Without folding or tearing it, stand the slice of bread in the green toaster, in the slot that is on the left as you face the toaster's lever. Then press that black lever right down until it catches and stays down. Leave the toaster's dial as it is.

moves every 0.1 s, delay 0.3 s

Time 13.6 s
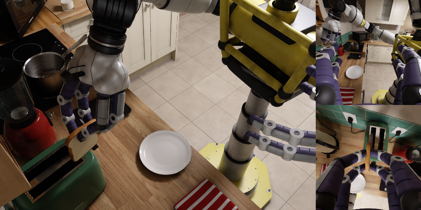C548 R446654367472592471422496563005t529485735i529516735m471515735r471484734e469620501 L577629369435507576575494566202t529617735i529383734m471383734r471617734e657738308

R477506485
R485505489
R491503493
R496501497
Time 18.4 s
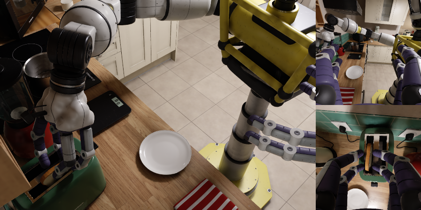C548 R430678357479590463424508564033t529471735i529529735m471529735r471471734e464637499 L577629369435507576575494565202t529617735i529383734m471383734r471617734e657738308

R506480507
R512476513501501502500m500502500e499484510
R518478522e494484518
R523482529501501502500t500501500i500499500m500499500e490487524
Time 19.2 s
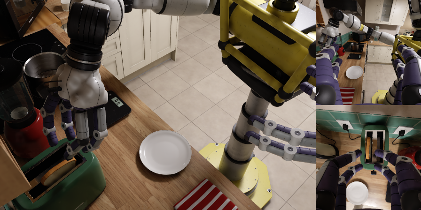C548 R441665370473589464425504566041t529466735i529533734m471533735r471466734e460630511 L577629369435507576575494565202t529617735i529383734m471383734r471617734e657739308

R516527531503501500500t500512500i500488500m500488500r500511500e489511523
R511532524503501499500t500505500i500495500m500495500r500504500e491513517
R507535517503501499500t500505500i500495500m500495500r500504500
R503533510t500505500i500495500m500495500r500504500
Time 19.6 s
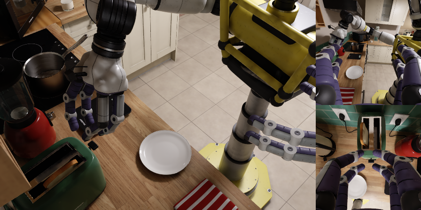C548 R449671384469588464426501568020t529478735i529523735m471523735r471477734e454632525 L577629369435507576575494566202t529617735i529383734m471383734r471617734e657739308

R501527505502500499500
R501521502t500505500i500495500m500495500r500504500
R500513500t500505500i500495500m500495500r500504500
R500508500t500505500i500495500m500495500r500504500
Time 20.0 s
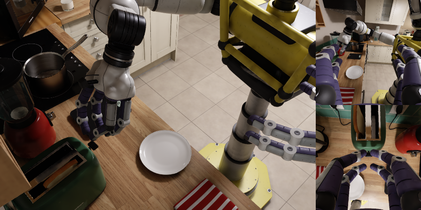C548 R451684390468589466427500568007t529484735i529517735m471517735r471482734e451639529 L577629369435507576575494566202t529617735i529383734m471383734r471617734e657738308

R500504500t500504500i500495500m500495500r500504500
R500502500i500496500r500504500
Rr500504501
Rt500504498i500494497m500495498r500504498
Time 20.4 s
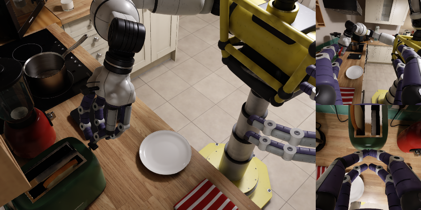C548 R451688390469589467427500568000t529489735i529512735m471511735r471487734e451641529 L577629369435507576575494565202t529617735i529383734m471383734r471617734e657738308

Ri500494497
Rr500503498
R500501500t500504499i500494498m500495498r500504499
R500504500m500495498
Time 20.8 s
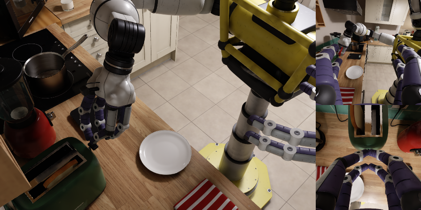C548 R451688390469589467427500568000t529490735i529511735m471510735r471488734e451641529 L577629369435507576575494565202t529617735i529383734m471383734r471617734e657738308

R500508500
R500511500t500503498i500495498r500504498e499502502
R500514500m500496498r500503498
R500516500
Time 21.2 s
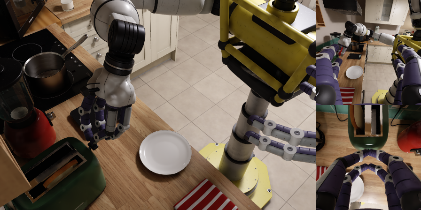C548 R452691390469589467427500568000t529490735i529512735m471510735r471488735e450642529 L577629369435507576575494565202t529617735i529383734m471383734r471617734e657738308

R500519501500500500500
R500520501
R500521500t500504498i500494497m500494498r500506498
R500521500t500506497i500491496m500492497r500508497
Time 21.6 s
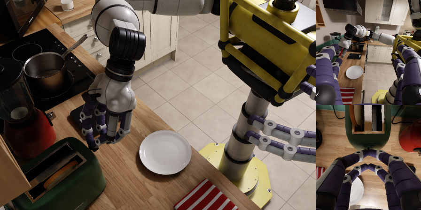C548 R451697390469589467427500568000t529490735i529511735m471509734r471487734e450645530 L577629369435507576575494566202t529617735i529383734m471383734r471617734e657738308

R500521500
R500519500t500506498m500492497r500508497e499508501
R500516500i500491497e499506502
R500513500t500507498i500490497e499505502
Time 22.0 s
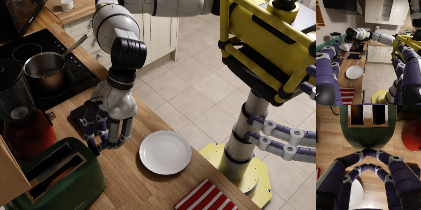C548 R451706390469589467427500568000t530490734i529511734m471509734r471488734e449650530 L577629369435507576575494565202t529617735i529383734m471383734r471617734e657738308

R499509500m500492497
R500505500i500490496
R500504500
hold
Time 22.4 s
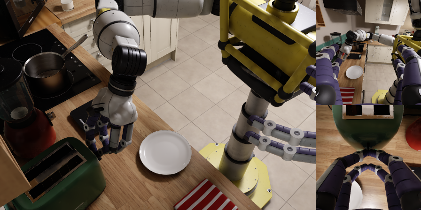C548 R451711390469589467427500568000t530490735i529511735m471509734r471488734e449652531 L577629369435507576575494565202t529617735i529383734m471383734r471617734e657738308

hold
R503495503t500509496i500487494m500488495r500512495
R507486507t500513494i500482492m500483492r500517493
R511476511t500505496i500490494m500492495r500509495
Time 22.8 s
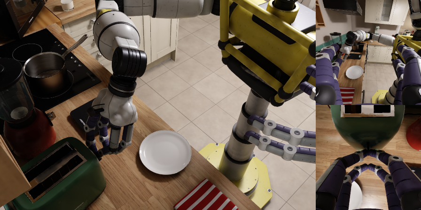C548 R451711390469589467427500568000t530490735i529511735m471509734r471488734e449653531 L577629369435507576575494565202t529617735i529383734m471383734r471617734e657738308

R514470515t500500498i500497497m500500498r500503498e500482508
R515465517t500483500i500516500m500518500r500485500e501477508
R517463519t500493501i500507501m500509501r500494501
R518463520t500484501i500517501m500517501r500484501
